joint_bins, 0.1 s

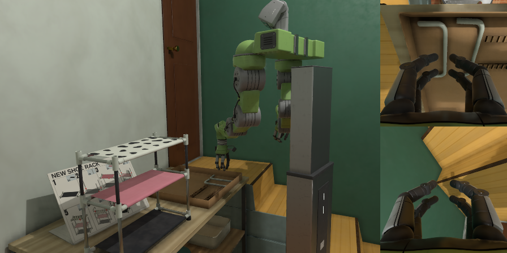R joints 62 -26 67 66 152 93 18, 314 -631 991, 23 -44 -87, 34 87 -35, 24, tips 19 -20 146, 18 20 147, -18 20 147, -18 -20 146. L joints -40 12 42 33 34 -106 -5, 461 -122 871, -1 0 -100, -20 98 0, 20, tips 18 18 147, 18 -18 147, -18 -18 146, -18 18 146. Torso joints 820. Base. Camera -553 1263 1373, 67 -73 -14, -74 -68 -3

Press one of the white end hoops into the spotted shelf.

128 128 128 128 128 128 128 50 128 128 128 128 128 128 128 128 128 128 128 128 129 129 125 127 126 131 126 40 128 128 128 128 128 128 128 128 128 128 128 128 128 128 128 128
